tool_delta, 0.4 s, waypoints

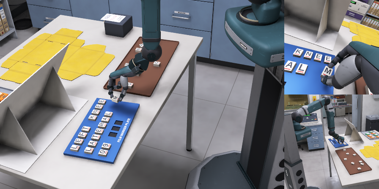R -146 885 1156, -21 91 -35, -86 0 51, 13, tips 15 26 124, 15 64 125, 7 45 63. Base. Camera 937, -3 61 80, 100 5 0

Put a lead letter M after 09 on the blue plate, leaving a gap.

R587446540510503482487t501513497i502488496m500500500 B500500500
